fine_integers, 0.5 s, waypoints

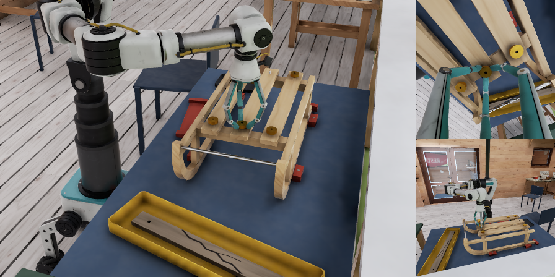R 602 -264 189, 0 0 -100, 36 -93 0, 23, tips 0 -18 198, 15 10 198, -16 9 198. Base. Camera 795 -1445 907, -20 82 -54, 97 24 1
60198,-26441,18928,-30891,-5689,28,2314,0,-1769,19821,1523,967,19842,-1564,924,19841,0,0,0

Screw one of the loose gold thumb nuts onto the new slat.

60185,-26431,18876,-28190,13971,21,870,0,-125,19277,-752,-381,18876,608,-431,18933,2,9,0
